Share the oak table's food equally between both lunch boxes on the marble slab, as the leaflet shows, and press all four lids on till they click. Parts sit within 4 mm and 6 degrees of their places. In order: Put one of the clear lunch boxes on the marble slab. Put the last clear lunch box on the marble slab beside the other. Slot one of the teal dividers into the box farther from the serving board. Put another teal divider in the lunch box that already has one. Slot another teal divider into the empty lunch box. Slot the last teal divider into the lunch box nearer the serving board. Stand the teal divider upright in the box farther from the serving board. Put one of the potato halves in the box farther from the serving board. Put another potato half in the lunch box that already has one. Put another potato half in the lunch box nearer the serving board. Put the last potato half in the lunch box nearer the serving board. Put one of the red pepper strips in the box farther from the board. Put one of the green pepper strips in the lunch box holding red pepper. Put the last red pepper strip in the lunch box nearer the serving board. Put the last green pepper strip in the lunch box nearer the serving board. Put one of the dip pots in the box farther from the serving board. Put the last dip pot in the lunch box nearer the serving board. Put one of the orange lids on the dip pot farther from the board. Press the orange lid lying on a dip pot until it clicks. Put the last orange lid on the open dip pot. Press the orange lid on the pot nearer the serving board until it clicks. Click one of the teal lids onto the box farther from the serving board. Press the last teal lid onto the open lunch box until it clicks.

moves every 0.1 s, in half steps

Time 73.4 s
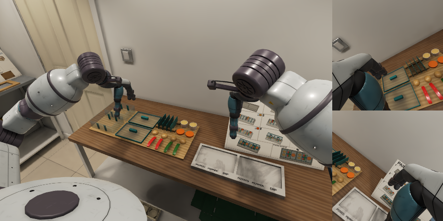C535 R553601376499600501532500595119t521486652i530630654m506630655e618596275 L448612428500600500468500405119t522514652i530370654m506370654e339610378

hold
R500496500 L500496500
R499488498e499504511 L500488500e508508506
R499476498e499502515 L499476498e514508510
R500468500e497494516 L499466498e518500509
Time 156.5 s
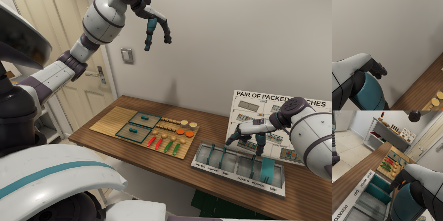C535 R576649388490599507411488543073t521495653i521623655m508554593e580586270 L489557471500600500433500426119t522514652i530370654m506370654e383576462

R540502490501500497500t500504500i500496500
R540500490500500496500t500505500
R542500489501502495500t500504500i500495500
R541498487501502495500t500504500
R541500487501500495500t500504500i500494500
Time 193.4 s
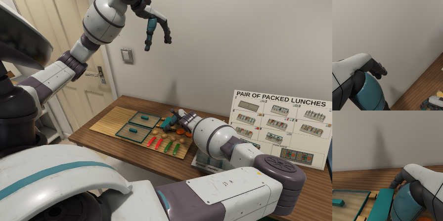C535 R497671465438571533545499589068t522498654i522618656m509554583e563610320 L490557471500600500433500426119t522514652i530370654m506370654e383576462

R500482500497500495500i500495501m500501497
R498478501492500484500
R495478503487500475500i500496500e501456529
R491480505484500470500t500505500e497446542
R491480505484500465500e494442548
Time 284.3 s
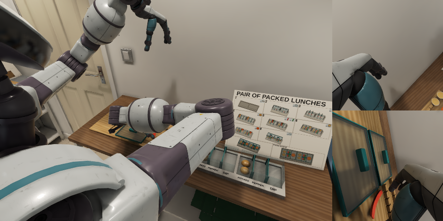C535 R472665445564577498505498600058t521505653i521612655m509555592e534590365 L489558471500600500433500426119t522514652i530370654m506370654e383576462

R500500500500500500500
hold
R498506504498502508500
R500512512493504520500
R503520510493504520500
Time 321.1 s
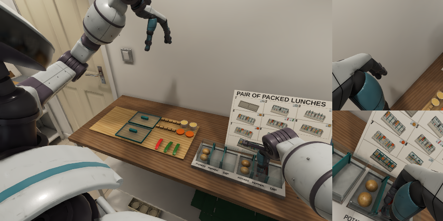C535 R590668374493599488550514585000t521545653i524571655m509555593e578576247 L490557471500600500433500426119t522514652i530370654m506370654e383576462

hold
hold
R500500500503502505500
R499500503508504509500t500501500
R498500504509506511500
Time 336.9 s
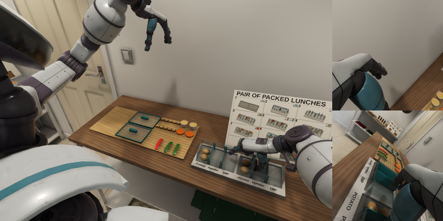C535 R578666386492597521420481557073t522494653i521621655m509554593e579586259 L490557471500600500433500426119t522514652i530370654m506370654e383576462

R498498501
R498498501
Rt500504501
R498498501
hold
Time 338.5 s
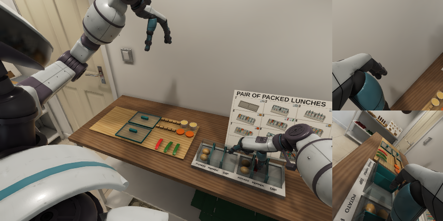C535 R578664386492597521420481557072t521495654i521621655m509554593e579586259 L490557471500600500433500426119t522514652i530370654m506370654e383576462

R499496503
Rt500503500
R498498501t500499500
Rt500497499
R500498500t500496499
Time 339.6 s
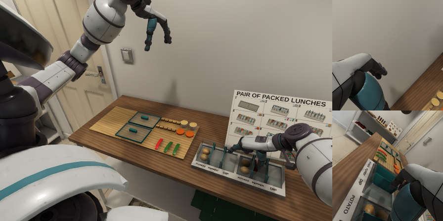C535 R577664386492597521420481557073t521494653i521621655m509554593e579586259 L489557471500600500433500426119t522514652i530370654m506370654e383576462

R499508503
R498506504
hold
R497504502
R495504503t500502501
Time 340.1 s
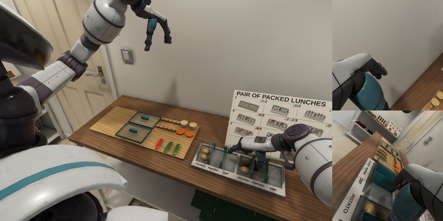C535 R577665387492597521420481557074t521493653i521621655m509554593e579587260 L489557471500600500433500426119t522514652i530370654m506370654e383576462

R495504503
R495504503
R498502504t501504501
R500498504t501505501
R503496505t501506501
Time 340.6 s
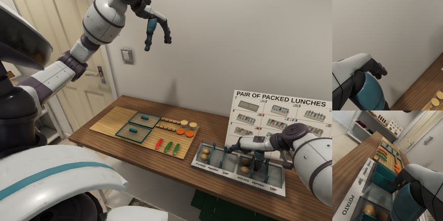C535 R576665387492598520420482557074t521493653i521621655m509554593e579587260 L489557471500600500433500426119t522514652i530370654m506370654e383576462

R503494505
Rt499500500
Rt499498500
hold
hold
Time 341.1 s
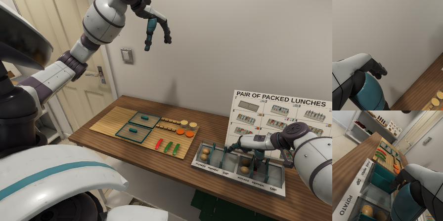C535 R577664388492597521420481557072t521495654i521621655m509554593e579587261 L489557471500600500433500426119t522514652i530370654m506370654e383576462

R502500503
R501502506
R502504508
R501504506
R502504503
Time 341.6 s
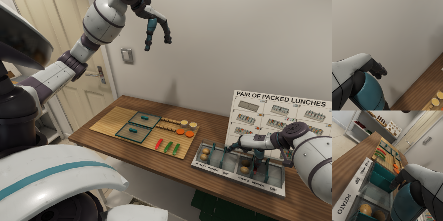C535 R577665389492597521420481557072t521495654i521621655m509554593e579587262 L489557471500600500433500426119t522514652i530370654m506370654e383576462

R501504502
Rt500500499
hold
hold
hold
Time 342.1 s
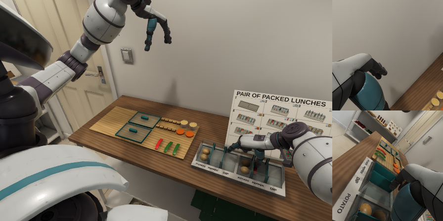C535 R577665390492597521420481557072t521495653i521621655m509554593e579587262 L490557471500600500433500426119t522514652i530370654m506370654e383576462

hold
R500502500
hold
R500502500
hold
R500504500t501500501
R500502500
R499502498
R501502497
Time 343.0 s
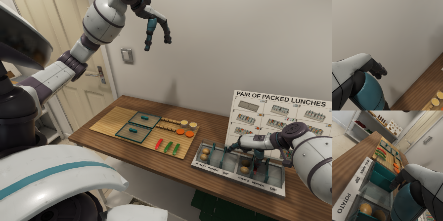C535 R577665390492598521420481557072t521495654i521621655m509554593e579587262 L489557471500600500433500426119t522514652i530370654m506370654e383576462

R501502495
R501502495
R500502493t501499499
R500502493
R500500493t502498499
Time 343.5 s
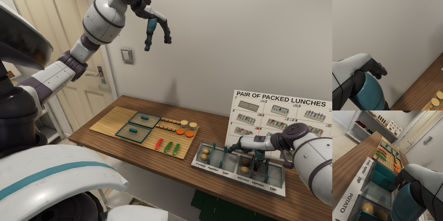C535 R577665388492598521420481557072t521495653i521621655m509554593e579587261 L489557471500600500433500426119t522514652i530370654m506370654e383576462

R501500495
R501502495
R501502495
R500500493
R500500493
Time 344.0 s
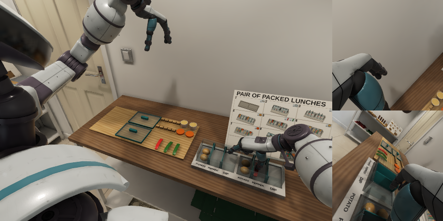C535 R578665387492597521420481557073t522494653i521621655m509554593e579587260 L489557471500600500433500426119t522514652i530370654m506370654e383576462

R501502495
R500502496
R501502497t501500501
hold
hold
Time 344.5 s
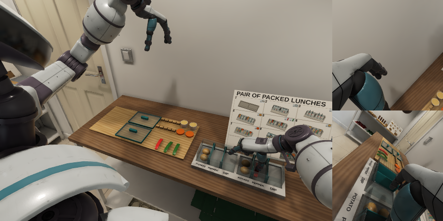C535 R578665386492597521420481557073t522495654i521621655m509554593e579587259 L489557471500600500433500426119t522514652i530370654m506370654e383576462

hold
R500502500
R501502497
Rt500499499
R501500497
R499496498
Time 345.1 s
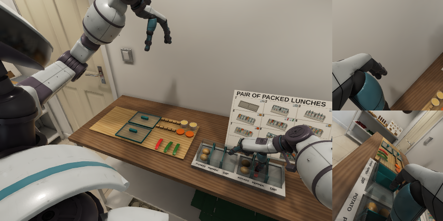C535 R578665385492598521420481557073t521495653i521621655m509554593e579587258 L489557471500600500433500426119t522514652i530370654m506370654e383576462

R500488500
R500478500
R500468500t500501500
R500460500
R500454500
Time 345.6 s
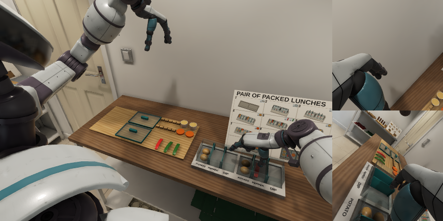C535 R578657385492597521420481557072t522495653i521621655m509554593e579585257 L489557471500600500433500426119t522514652i530370654m506370654e383576462

R500454500e503480498
R500458500e503478498
R500474500
hold
hold
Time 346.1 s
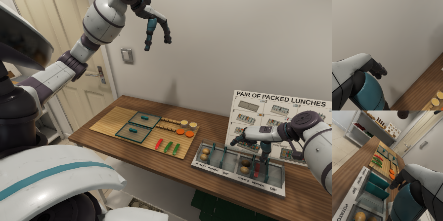C535 R578650385492597521420481557072t522495653i521621655m509554593e579581256 L489557471500600500433500426119t522514652i530370654m506370654e383576462

hold
R511506510496510498500
R520512521493522497500
R525514527491528496500
R525514527491530496500
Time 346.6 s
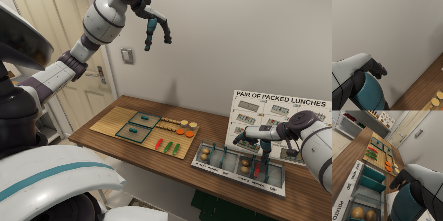C535 R582653389496599516429486569072t522495653i521621655m509554593e580581258 L489557471500600500433500426119t522514652i530370654m506370654e383576462

R527514526491530496500
R526516524491530496500e503484517
R525520522493526497500
R520524518495520496500
R512534509496512498500
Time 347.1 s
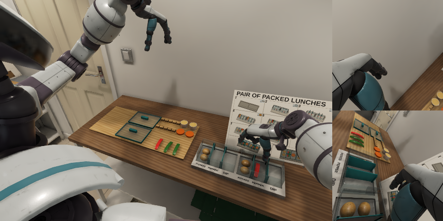C535 R588658394502600509446493584072t522495653i521621655m509554593e580579263 L489557471500600500433500426119t522514652i530370654m506370654e383576462

R507536503
R503538501
R502536499
R499530498
R500522500e500502504
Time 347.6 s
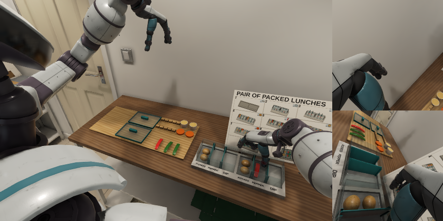C535 R589667394502600509447493584072t522495653i521621655m509554593e580583264 L490557471500600500433500426119t522514652i530370654m506370654e383576462

R500516500
R500516500
R498512501
R497506502
R497502502
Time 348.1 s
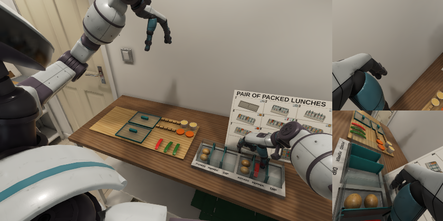C535 R588670395502600509447493585072t522495653i521621655m509554593e580584265 L490557471500600500433500426119t522514652i530370654m506370654e383576462

R497500502
R500496500
R502492499
R501478497
R499462498
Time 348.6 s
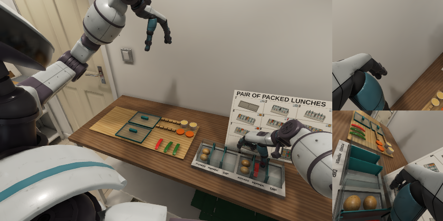C535 R588667395502600509447493585072t522495653i521621655m509554593e580583265 L490557471500600500433500426119t522514652i530370654m506370654e383576462

R499452498
R497450499e502476492
R495454496501496502500e501478490
R490456492503490501500
R484468484504480502500
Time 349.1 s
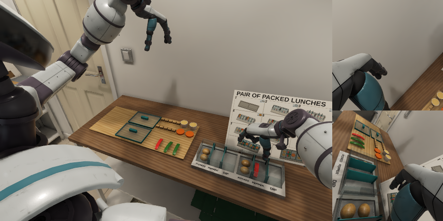C535 R587655393502599511443492582072t522495653i521621655m509554593e580578261 L489557471500600500433500426119t522514652i530370654m506370654e383576462

R480478482505474504500
R479486480505472504500
R479488480505472504500
R479488480506472506500
R480488482506474506500e500502500
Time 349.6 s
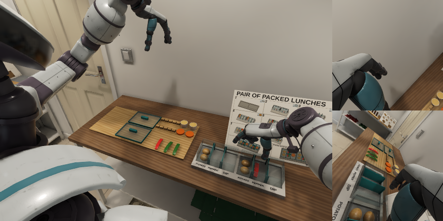C535 R581651388495599516425486564072t522495653i521621655m509554593e580580259 L490557471500600500433500426119t522514652i530370654m506370654e383576462

R486492488502484503500
R495496496
hold
hold
R469500514495496503500
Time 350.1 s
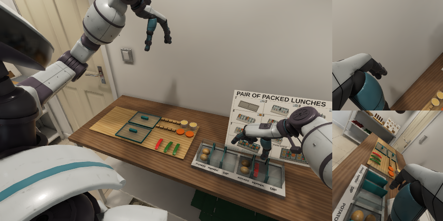C535 R579650387493598516422485561072t522495653i521621655m509554593e580580259 L490557471500600500433500426119t522514652i530370654m506370654e383576462

R435500527490492503500
R407500539489488504500e504496554
R400500543486488504500e503492563
R395498547486488504500e502494569
R396500544487488505500e499498573
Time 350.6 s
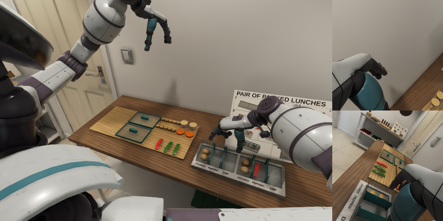C535 R554650397488599504416488554072t522495653i521621655m509554593e581579273 L489557471500600500433500426119t522514652i530370654m506370654e383576462

R396502544487490505500e498500574
R398498545489490504500e494498576
R396498544490490503500e491498575
R396500544492492502500e489498574
R395502542492494502500e487500575
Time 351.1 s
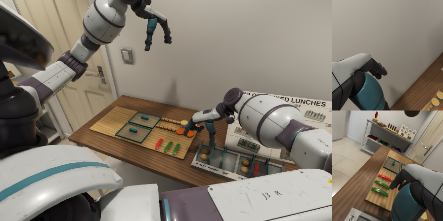C535 R526650408486599492413491548072t522495653i521621655m509554593e579579293 L489557471500600500433500426119t522514652i530370654m506370654e383576462

R395500542495494503500e484500575
R395498542497496502500e480500572
R396500544498498501500e478500572
R396504541498498501500e476500573
R398512540498498501500e473506572
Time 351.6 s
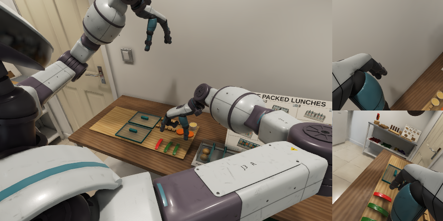C535 R498651419485598488411492545072t522495653i521621655m509554593e573578313 L489558471500600500433500426119t522514652i530370654m506370654e383576462

R409524536e473512563
R427540530e474520553
R455556518501500502500e481530535
R479558508
R496538500
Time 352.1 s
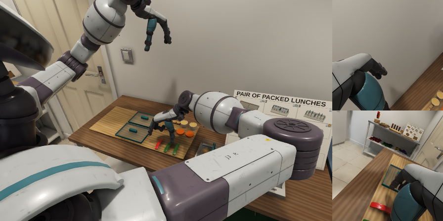C535 R485662425485598487411492544072t522495653i521621655m509554593e567584326 L489557471500600500433500426119t522514652i530370654m506370654e383576462

R500514500
hold
hold
R498516501
R499532503
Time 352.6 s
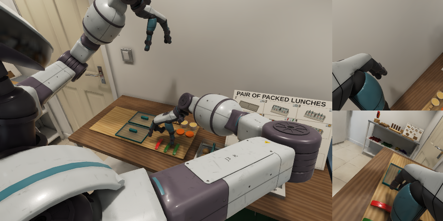C535 R484665425485598488411491544072t522495653i521621655m509554593e567586326 L489557471500600500433500426119t522514652i530370654m506370654e383576462

R501536502
R504524502
R504516500
R505512497e501500497
R510508494
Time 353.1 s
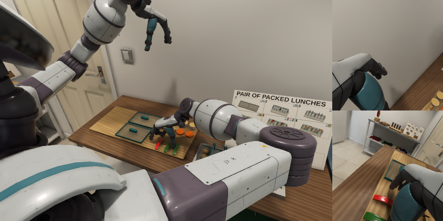C535 R486670425484598488411491544072t522495653i521621655m509554593e566590326 L489557471500600500433500426119t522514652i530370654m506370654e383576462

R515502493
R514502492
R515498493
R515500493
R515498493
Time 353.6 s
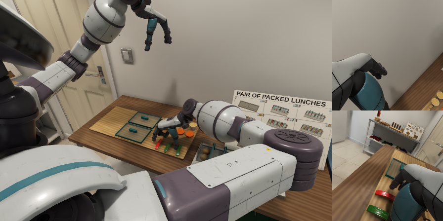C535 R489671423485598488411491544072t522495653i521621655m509554593e568590323 L490557471500600500433500426119t522514652i530370654m506370654e383576462

R507494496
R499486503
R500472507e501478506
R503458510
R508452509
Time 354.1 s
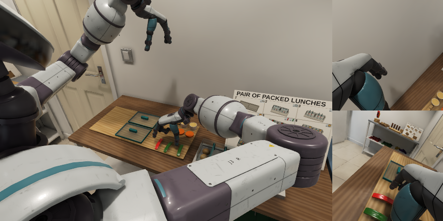C535 R490664424485598488411491545072t522495653i521621655m509554593e568586323 L489557471500600500433500426119t522514652i530370654m506370654e383576462

R507460508
R505476504
hold
R500500500
hold
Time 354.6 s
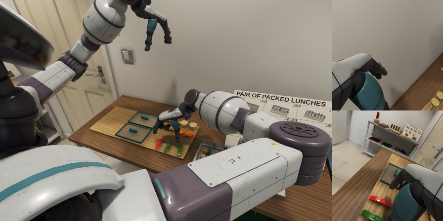C535 R491659425485598488411491544072t522495653i521621655m509554593e569584323 L490557471500600500433500426119t522514652i530370654m506370654e383576462

hold
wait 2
Rt500498500i500502499
Rt500495500i501505499
Rt500493499i501507498
Rt500494499i500506499
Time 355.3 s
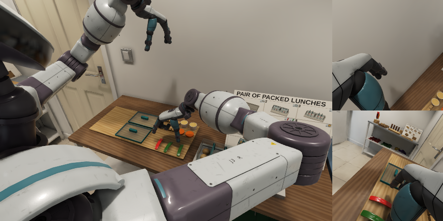C535 R491659425485598488411491544081t521489652i522627653m509554593e569584323 L490557471500600500433500426119t522514652i530370654m506370654e383576462

Rt500496499
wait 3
Rt500503501i500496501
R502500499497502499500i500498501
R502500499494502501500t500505501i500496501
R502500499492502502500i500498501
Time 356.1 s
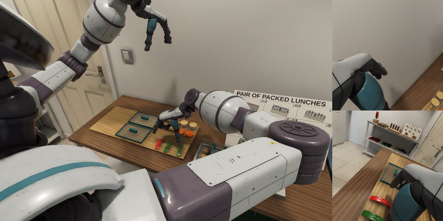C535 R491659425484598485411492546079t521490653i521626654m509554593e569584323 L489557471500600500433500426119t522514652i530370654m506370654e383576462

R503500501492502502500t500503501i500495501
R504500500494502501500t500502501i500496501
R504500500494502501500t500506501i500493501m500500498
R503502501492502502500t500503500i500498500m499500500
R503500501492502502500t500502499i500496499m500500501e496494512
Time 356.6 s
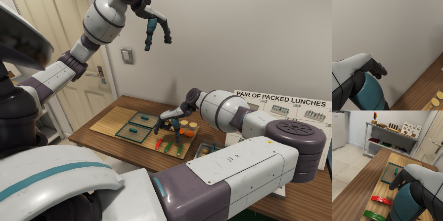C535 R492659424482596480412493547070t521496654i522619655m509554592e568584325 L490557471500600500433500426119t522514652i530370654m506370654e383576462

R503500501491502501500t500501499i500498499
R504500502493502500500t500503500i500496500
R503502501494502501500t500505500i500497500
R503502501492502502500t500505500i500495500
R503500501492502502500t500504500i500495500
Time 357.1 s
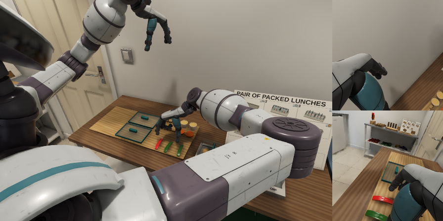C535 R493659424480594473413496550062t522501653i522612654m509554593e567584327 L490557471500600500433500426119t522514652i530370654m506370654e383576462

R503500501492502502500t500504500i500495500
R504502500494502501500t500504500i500496500
R504504500494502501500t500504500i500496500
R503504501492502502500t500504500i500496500
R503504501492502502500t500504500i500495499
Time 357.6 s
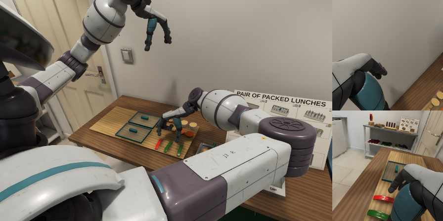C535 R494660424478592467414498552053t522506653i522606655m509554593e566585328 L490557471500600500433500426119t522514652i530370654m506370654e383576462

R503504501492502502500t500504500i500495497
R502504499492502502500t500505500i500495494
R502506499492502502500t500504499i500497493
R503506501494502501500t500505496i501497492
R503508501494502501500t500505493i501497493
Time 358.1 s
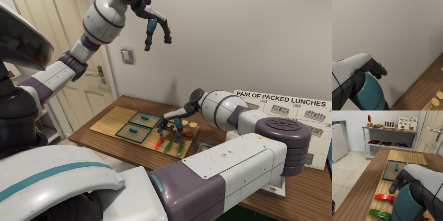C535 R494661424475589462415499553042t522513651i522598645m509554593e565586330 L490557471500600500433500426119t522514652i530370654m506370654e383576462

R504508500492502502500t501506490i502496493
R504510500492502502500t502508486i501496494
R503512501495502503500t500504498i500498500m500500499
R503514501495500503500t500500498i500500498e493504509
R503516501494500501500t500501496i501497496
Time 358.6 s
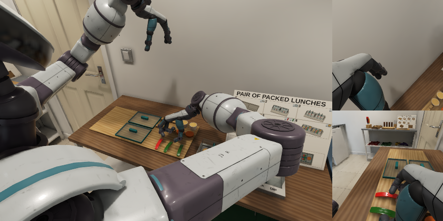C535 R495664424472586457416500554033t523520642i524594639m509554592e563588332 L490557471500600500433500426119t522514652i530370654m506370654e383576462

R503516501496502500500t501504491
R500518500t501506493i501496497m500500501
R502516499498500501500i501497499
R500514500t501504499i501495500
R500514500t500506499i500495500
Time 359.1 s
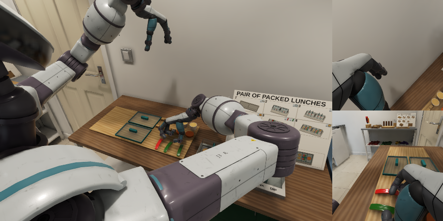C535 R495668423472585455416501555023t524527634i525588635m509554593e562591333 L490557471500600500433500426119t522514652i530370654m506370654e383576462

R500512500t500508499i500495500
R500510500t500504500i500495500
R500510500i501495500
Rt500500501
Rt500502500i500498500
